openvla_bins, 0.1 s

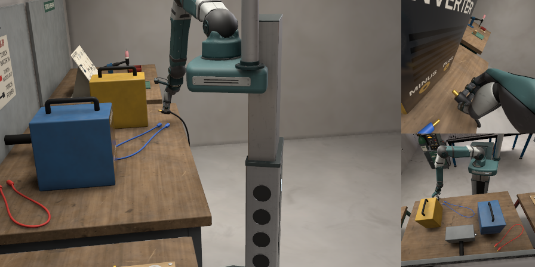R -165 -114 2200, -18 96 23, -9 -25 96, 15, tips 16 32 124, 23 63 125, 5 62 125. Base. Camera 1507, -3 -95 -32

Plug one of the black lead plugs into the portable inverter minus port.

123 130 124 132 125 127 2 128 128 128 128 128 128 128 128 128 128 128 128
